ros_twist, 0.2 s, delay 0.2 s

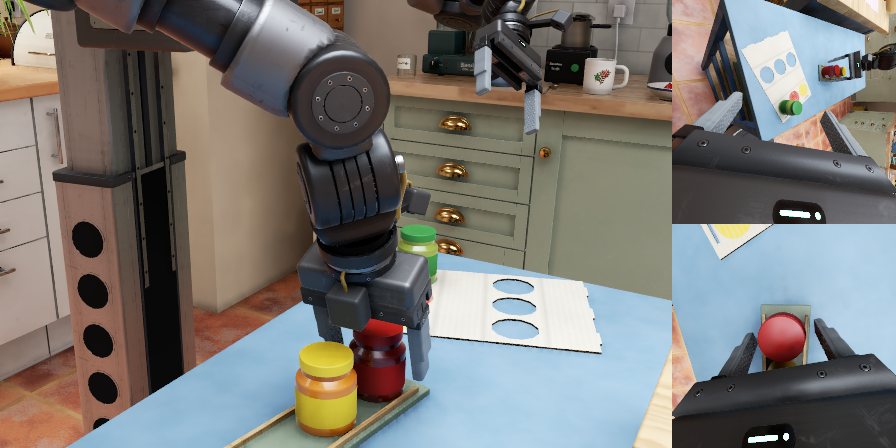R 462 -386 49, 3 34 -94, 100 -10 0, 80. L 503 94 224, 16 -71 -69, -53 -65 55, 110. Base. Camera 655 -999 396, -34 89 -31, 93 36 1

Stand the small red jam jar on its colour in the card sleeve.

right_twist: {linear: {x: 0.000, y: 0.000, z: 0.000}, angular: {x: 0.00, y: 0.00, z: 0.00}}
right_gripper: {position: 0.042}
left_twist: {linear: {x: 0.000, y: 0.000, z: 0.000}, angular: {x: 0.00, y: 0.00, z: 0.00}}
left_gripper: {position: 0.110}
cmd_vel: {linear: {x: 0.000, y: 0.000}, angular: {z: 0.00}}
